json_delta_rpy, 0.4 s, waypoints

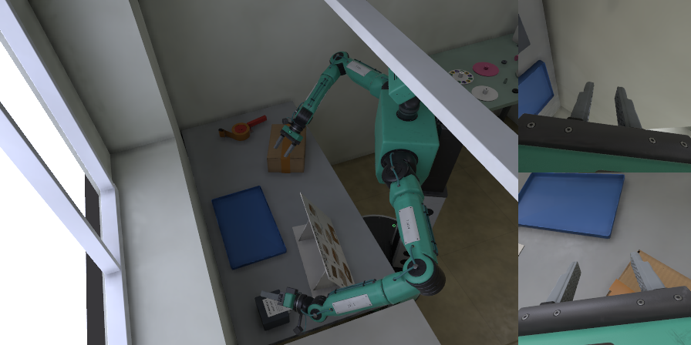R 585 -126 189, 50 55 -67, 74 -67 -1, 70. L 529 666 243, 95 -21 -22, 28 32 91, 30. Base. Camera 334 1258 1635, 18 -64 -75, -98 -17 -8

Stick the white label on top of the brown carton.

{"right": {"position": {"x": 0.1, "y": -0.2, "z": -0.5}}, "left": {"position": {"x": -69.2, "y": 22.3, "z": -3.9}, "rotation": {"roll": 5.9, "pitch": -7.2, "yaw": -3.6}}, "base": {"forward": 0.1, "left": -0.1, "turn_left": 0.0}}
